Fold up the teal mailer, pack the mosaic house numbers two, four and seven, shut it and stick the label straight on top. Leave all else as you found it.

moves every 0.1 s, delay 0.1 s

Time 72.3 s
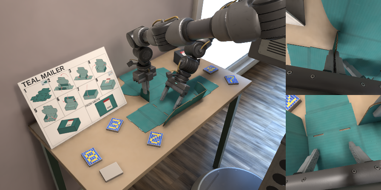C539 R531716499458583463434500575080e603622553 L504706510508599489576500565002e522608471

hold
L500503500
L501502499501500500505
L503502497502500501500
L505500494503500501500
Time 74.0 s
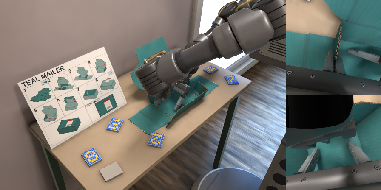C539 R532715498458583462433500575079e603622553 L518712495481596521575500566003e508624424

L501518500499501499500
L500514501
hold
hold
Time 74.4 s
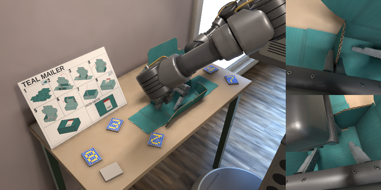C539 R531715499458583463434500575080e603622553 L518716494480596522575500566003e509625424

R500502504501501499478
R503494505502501498500
R509480508503500496500
R514467511504500495500e498474527
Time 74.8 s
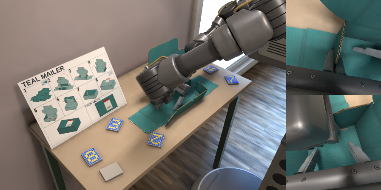C539 R533714500459584464435500576065e604620556 L518716494481596522576500566003e509625424

R522463518505500494500e499469531
R528465523506501492500
R534471530507503490500
R538477535507506488500
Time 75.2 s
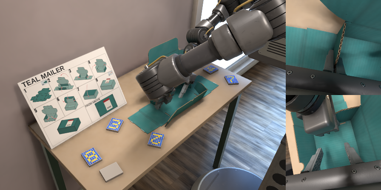C539 R542699507466590472435500576058e605608569 L518716494481596522576500566003e509625424

R541486538505512487500e513480526
R543492540503519487500e517486524
R543498540502525487500e522493523
R543503540501529486500e525498521
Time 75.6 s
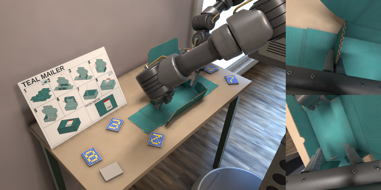C539 R557694520476595482448504586058e610603577 L518716494481596522576500566003e509625424

R542508541500532487500e528501519
R541513541500533489500e531504518
R539518540501533491500e533507516
R538522540502532492500e534510513
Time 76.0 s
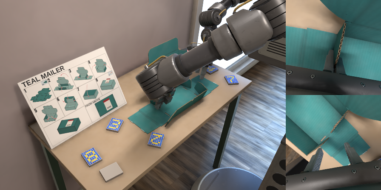C539 R577697538487599491496508600058e625604586 L518716494481596522576500566003e509625424

R537523541502532493500e535510512
R538524540502532493500e535509511
R535522537502530494500e531507508
R530519533502527494500
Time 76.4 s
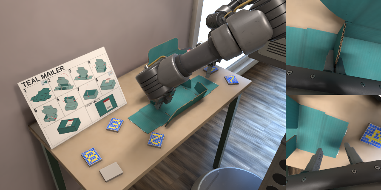C539 R593706554495600498541504591058e639608591 L518716494481596522576500566003e509625424

R521514524501520496500
R514510516500513497500
R506506508500506499500
R501502503
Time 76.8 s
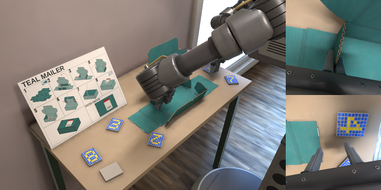C539 R601711562500600500563501578058e645609592 L518716494481596522576500566003e509625424

hold
hold
hold
R499501501500500499500
hold
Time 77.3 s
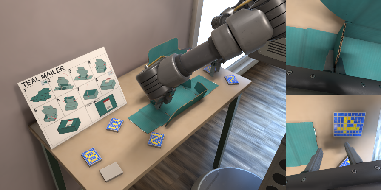C539 R602711562500600500563500577058e645609592 L518716494481596522576500566003e509625424

R498503501
R497506501500499500500
R497511502
R497514502500498500500
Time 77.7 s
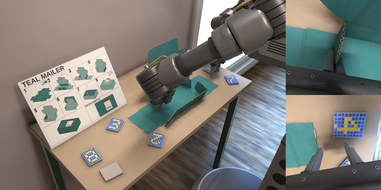C539 R601713563500600500563500578058e644610591 L518716494481596522576500566003e509625424

R495514500
R494511499
R494507498
R494503496
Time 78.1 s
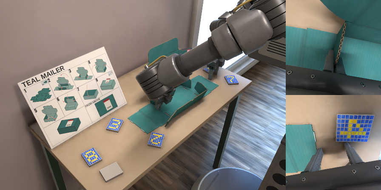C539 R600717563500600500562500579058e643613589 L518716494481596522576500566003e509625424

R494499496501499501500
R494496497503499502500
R494492497505500505500
R494488497508500509500
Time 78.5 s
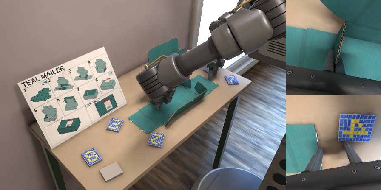C539 R599716562497600505561498579057e643613589 L518716494481596522576500565003e509625424

R494486496510500511500e510497505
R494485496512501513500e509499503
R494485495510504513500
R495486493507508511500
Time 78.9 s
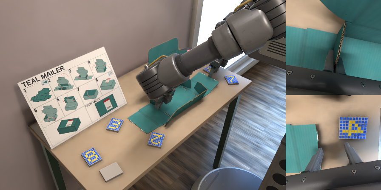C539 R598710561482596520564495577057e647613590 L518716494481596522576500565003e509625424

R496487492503512509500
R496489492499514507500
R495489491496514506500
R493490490494511505500e506505499
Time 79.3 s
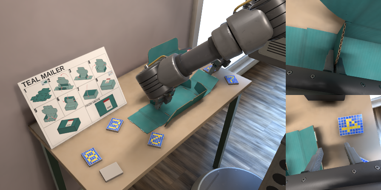C539 R598706558477594525575500566057e648614590 L518716494481596522576500565003e509625424

R488491489493505504500e509505499
R483492487492498503500e505502500
R477497484491493501500
R475503483491491498500
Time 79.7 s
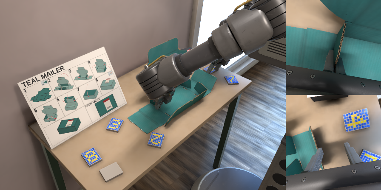C539 R593702554474595517577510562057e650616589 L518716494481596522576500566003e509625424

R477510485492492496500
R484515489494495494500
R493519496496498493500
R500522501498500491500
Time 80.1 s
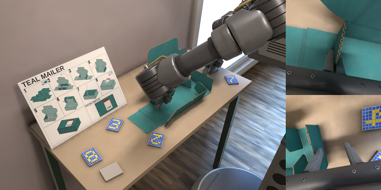C539 R586706548478597505572512568057e644617587 L518716494481596522576500566003e509625424

R505527505500501490500
R503521505501501491500
R501515502502501493500
R498511499502501495500
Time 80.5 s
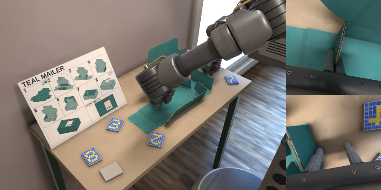C539 R588716549491599505574503567058e637620582 L518716494481596522575500566003e509625424

R495506497500500498500e489501494
R493502496499500501500e495498499
R492496495497499505500
R491492494495499508500
